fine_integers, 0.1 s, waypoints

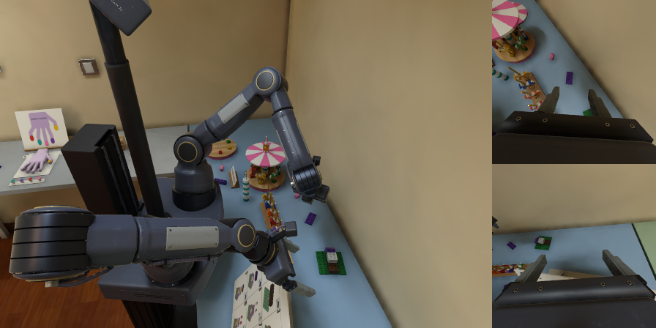R 417 -214 337, 68 18 -71, 25 -97 0, 110. L 492 154 234, 23 54 -81, 92 -40 0, 56. Base. Camera 328 -653 987, -7 79 -61, 100 9 -1
41717,-21425,33722,-27942,-3623,-11541,11000,49168,15415,23385,-22552,-14831,-7357,5580,0,0,0

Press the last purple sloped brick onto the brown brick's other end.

41453,-21550,33779,-27905,-3602,-11572,11000,48888,15290,23546,-22476,-14844,-7372,5638,-2848,-2508,-7
